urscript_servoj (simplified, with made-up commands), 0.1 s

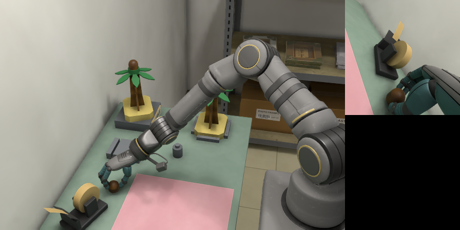R joints 51 62 39 97 80 16 -145, 582 -53 787, 26 15 -95, 83 47 30, 26, tips 13 18 104, 18 57 105, 3 56 105. Torso joints 530. Base. Camera 205 640 1586, 22 -78 -59, -97 -25 -3
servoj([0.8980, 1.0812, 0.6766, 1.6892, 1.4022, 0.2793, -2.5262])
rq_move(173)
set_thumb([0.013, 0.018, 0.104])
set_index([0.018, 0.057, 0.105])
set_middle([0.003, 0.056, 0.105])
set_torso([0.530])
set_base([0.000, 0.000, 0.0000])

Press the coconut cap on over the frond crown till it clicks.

servoj([1.0290, 0.9504, 0.7346, 1.8200, 1.4813, 0.2569, -2.5395])
rq_move(219)
set_thumb([0.013, 0.024, 0.103])
set_index([0.018, 0.053, 0.104])
set_middle([0.004, 0.053, 0.104])
